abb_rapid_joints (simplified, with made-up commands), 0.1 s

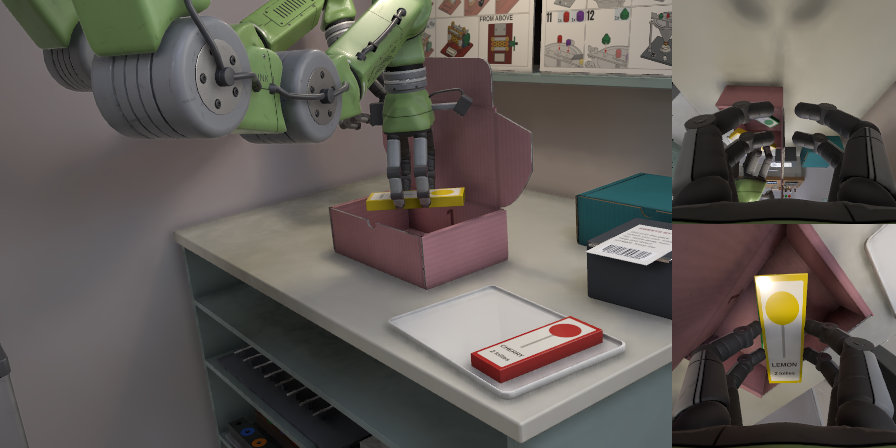R joints -28 13 50 45 126 140 -70, 527 40 985, -1 -1 -100, -71 -70 1, 43, tips 19 -30 146, 18 29 146, -18 29 146, -18 -30 147. L joints 16 29 41 41 138 154 -72, 613 257 1050, 0 -37 -93, 100 0 0, 20, tips 18 18 131, 18 -18 131, -18 -18 131, -18 18 131. Torso joints 797. Base. Camera -110 -805 1273, 49 82 -29, 84 -53 -12
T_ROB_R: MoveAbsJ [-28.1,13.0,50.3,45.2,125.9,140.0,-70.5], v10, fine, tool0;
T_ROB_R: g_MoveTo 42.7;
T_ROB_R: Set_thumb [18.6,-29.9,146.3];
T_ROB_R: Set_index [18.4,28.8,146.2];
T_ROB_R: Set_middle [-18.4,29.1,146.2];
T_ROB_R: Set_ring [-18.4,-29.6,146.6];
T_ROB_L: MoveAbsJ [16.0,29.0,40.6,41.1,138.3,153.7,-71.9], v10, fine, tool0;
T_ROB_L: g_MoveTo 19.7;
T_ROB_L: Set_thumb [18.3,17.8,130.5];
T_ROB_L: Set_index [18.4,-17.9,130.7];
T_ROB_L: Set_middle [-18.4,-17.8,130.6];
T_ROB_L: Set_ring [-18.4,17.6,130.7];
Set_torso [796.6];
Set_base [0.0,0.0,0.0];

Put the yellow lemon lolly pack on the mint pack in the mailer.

T_ROB_R: MoveAbsJ [-29.3,17.2,46.0,44.7,127.9,137.8,-65.0], v200, fine, tool0;
T_ROB_R: g_MoveTo 27.8;
T_ROB_R: Set_thumb [18.6,-21.4,144.5];
T_ROB_R: Set_index [18.4,16.2,143.5];
T_ROB_R: Set_middle [-18.4,16.7,143.4];
T_ROB_R: Set_ring [-18.4,-16.8,143.7];
T_ROB_L: MoveAbsJ [16.0,28.7,41.0,41.2,138.1,154.0,-72.0], v20, fine, tool0;
T_ROB_L: g_MoveTo 19.9;
T_ROB_L: Set_thumb [18.3,17.9,130.2];
T_ROB_L: Set_index [18.4,-18.1,130.9];
T_ROB_L: Set_middle [-18.4,-18.1,130.7];
T_ROB_L: Set_ring [-18.4,17.8,130.8];
Set_base [0.0,0.1,0.0];
